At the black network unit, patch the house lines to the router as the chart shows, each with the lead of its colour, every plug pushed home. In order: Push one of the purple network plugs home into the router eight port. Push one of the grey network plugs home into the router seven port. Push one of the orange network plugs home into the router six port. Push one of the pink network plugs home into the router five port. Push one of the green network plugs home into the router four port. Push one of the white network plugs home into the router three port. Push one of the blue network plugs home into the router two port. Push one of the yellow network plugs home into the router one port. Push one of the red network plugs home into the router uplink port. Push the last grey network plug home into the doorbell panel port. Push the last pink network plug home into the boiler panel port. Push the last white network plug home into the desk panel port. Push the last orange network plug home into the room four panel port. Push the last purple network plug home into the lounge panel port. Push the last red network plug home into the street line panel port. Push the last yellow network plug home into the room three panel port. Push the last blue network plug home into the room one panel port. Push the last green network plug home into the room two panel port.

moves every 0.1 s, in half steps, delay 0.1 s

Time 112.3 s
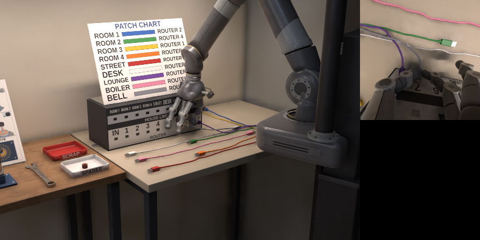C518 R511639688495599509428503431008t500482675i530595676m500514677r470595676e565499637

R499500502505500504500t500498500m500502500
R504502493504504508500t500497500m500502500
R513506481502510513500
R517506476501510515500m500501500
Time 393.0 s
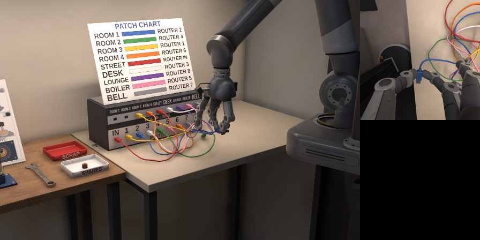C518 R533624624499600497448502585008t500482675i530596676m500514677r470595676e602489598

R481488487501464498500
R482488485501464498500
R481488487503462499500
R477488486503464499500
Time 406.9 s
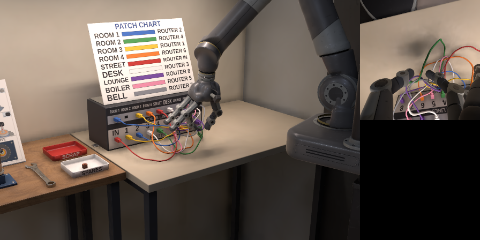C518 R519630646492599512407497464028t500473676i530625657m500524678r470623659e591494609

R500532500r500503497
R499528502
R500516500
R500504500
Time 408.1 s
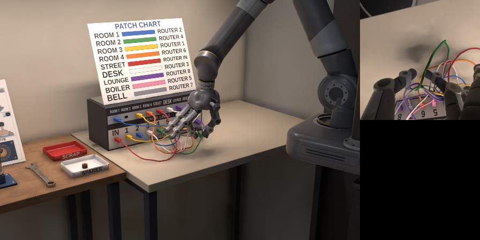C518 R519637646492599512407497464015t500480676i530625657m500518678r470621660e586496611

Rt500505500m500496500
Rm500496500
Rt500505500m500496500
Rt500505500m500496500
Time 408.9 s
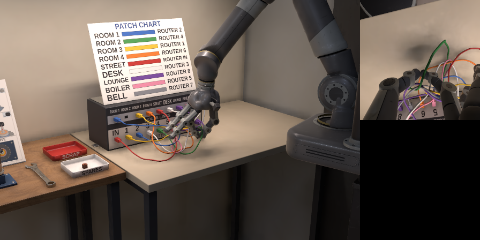C518 R519636646492599512407497464000t500489676i530625657m500510678r470621660e586496611

R501462498t500504499i500494505r500499501
R501462498i500493506r500498502
R500462500i500492506r500498502
R501462498t500505498i500493505m500492497r500498502
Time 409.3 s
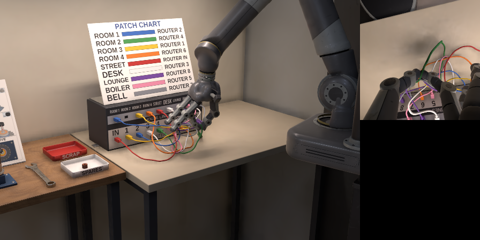C518 R519628646492599512407497464000t500490676i530619661m500509678r470619662e591494608

R501460498t500508497i500492506m500488495r500495504
R501460498i500492505r500493505
R500460500i500492505r500493505
R500462500i500492505r500494504
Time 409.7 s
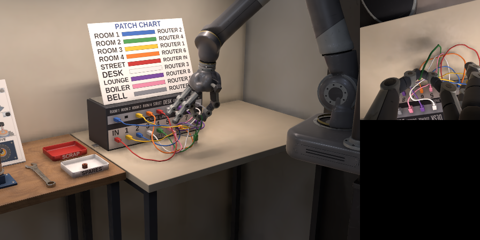C518 R519619646492599512407496464000t500491676i530610668m500509678r470614666e596491605

R501462498i500492505r500493504
R501460498i500492504r500493504
R500460500i500491504r500493504
R502462501i500493504r500493504
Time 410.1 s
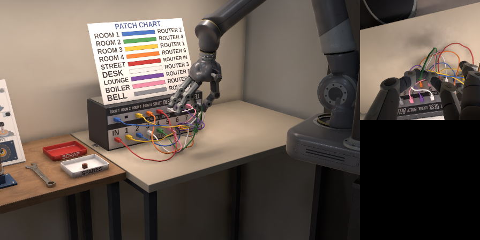C518 R519610645492599512407496464000t500491676i530600673m500509678r470606671e601490602

R502466501r500493503
R500470500
R500482500r500496502
R500494500i500499500r500496502
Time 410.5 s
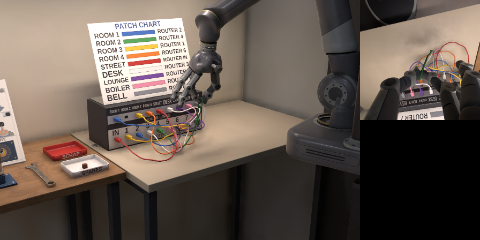C518 R519603645491599512407496464000t500491676i530595676m500509678r470598675e604489600

hold
hold
R506498496500506500500
R512496489499516502500
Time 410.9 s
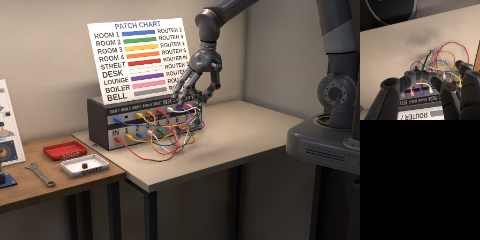C518 R520603645492599512407497465000t500491676i530594676m500509678r470595676e604489600

R523494482499524502500
R535492478499528502500
R541494478499528502500
R546500482498528499500
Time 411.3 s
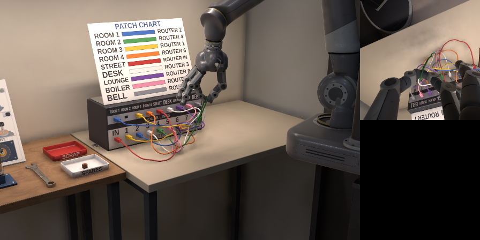C518 R525602641492599513402495483000t500491676i530594676m500509678r470595676e609488596

R547508491498526499500
R546516501500524500500
R543522510500524500500
R540528513500524500500
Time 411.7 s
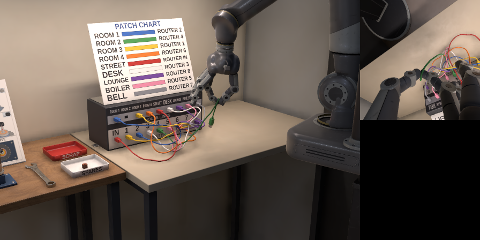C518 R536604640495599514400494503000t500491676i530594676m500509678r470595676e616487592

R535532516500526500500
R534532518500528500500
R530532518499528502500
R524528517499528502500
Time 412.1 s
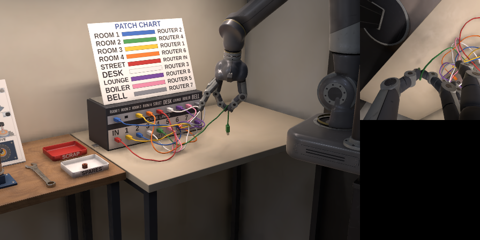C518 R544611644497599515403494523000t500491676i530594676m500509678r470595676e616487593

R517520512500522500500
R510512508502516501500
hold
hold
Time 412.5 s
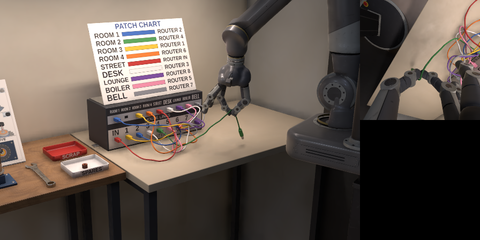C518 R547615646499599515408493538000t500491676i530594676m500509678r470595676e615487594

R501500498500500500500
hold
R500500500
hold
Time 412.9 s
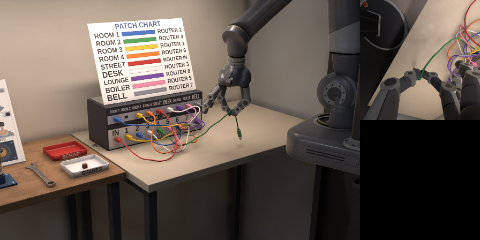C518 R547615646499599515408493538000t500491676i530594676m500509678r470595676e615487594

hold
hold
hold
hold
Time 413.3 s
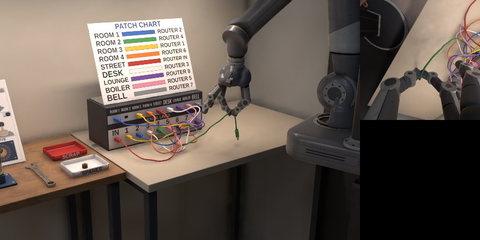C518 R547615646499599515408493538000t500491676i530594676m500509678r470595676e615487594

hold
hold
hold
hold
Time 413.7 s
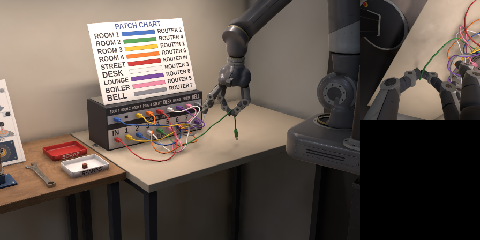C518 R547615646499599515408493538000t500491676i530594676m500509678r470595676e615487594

hold
hold
R503516499500498500500
R503532499500496500500
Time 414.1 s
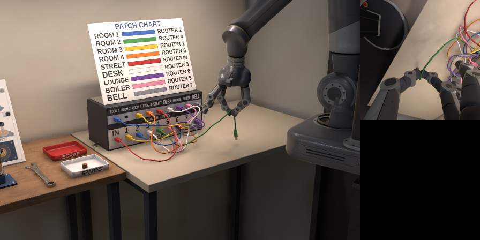C518 R547616646498599515408493538000t500491676i530594676m500509678r470595676e615487594

R499538496500496500500
R497538490
R492536485500496500500
R487532481
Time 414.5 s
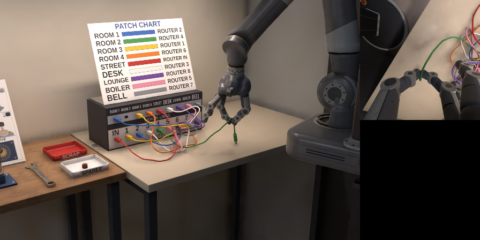C518 R547624644498599515407493536000t500491676i530594676m500509678r470595676e610487597

R482530477500498500500
R481530477500498500500
R482528477500496500500
R482528479
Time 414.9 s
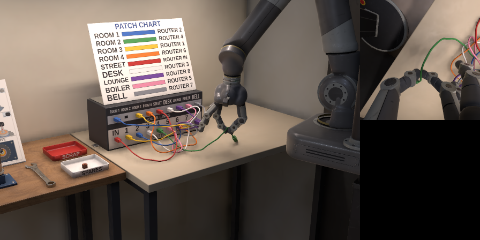C518 R543631639499599515406493534000t500491676i530594676m500509678r470595676e604489600

R482530479499498502500
R483534482499496502500
R489536484500496500500
R492536487500496500500
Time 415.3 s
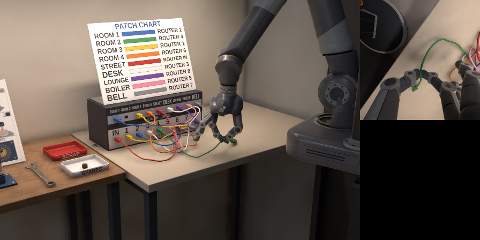C518 R539638635498599515405493531000t500491676i530594676m500509678r470595676e597491603

R494536492500496500500
R499532496500496500500
R501516498t500502498i500508496m500494497r500508496
Rt500493499i500517491m500504499r500519490
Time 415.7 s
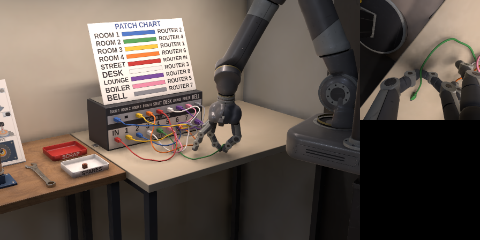C518 R538646633498599515404494528000t500491676i530595676m500509678r470595676e590494606

Rt500487500i500523487m500511500r500523486
R500496500t500487500i500520487m500512500r500520486
R500482500i500515489m500509501r500512490
R500468500i500509492r500510491
